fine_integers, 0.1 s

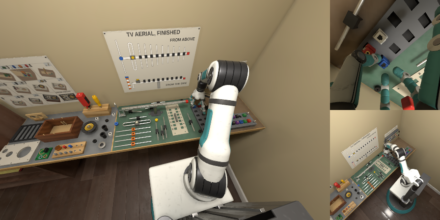R 586 -231 70, -1 1 -100, 19 98 0, 35, tips 0 -26 147, 113 -37 129, 15 21 146, -15 21 146, -111 -36 130. Base. Camera 18 168 758, 63 -15 -77, -23 -97 0
58624,-23080,7034,-3061,-31176,-82,3547,0,-2605,14662,11298,-3665,12875,1487,2095,14649,-1489,2066,14628,-11142,-3641,13047,0,0,0

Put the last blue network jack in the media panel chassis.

59489,-22532,6831,-195,-31395,-50,3534,0,-2598,14616,11308,-3660,12867,1428,2046,14640,-1428,2128,14653,-11362,-3726,12821,-2,11,-1
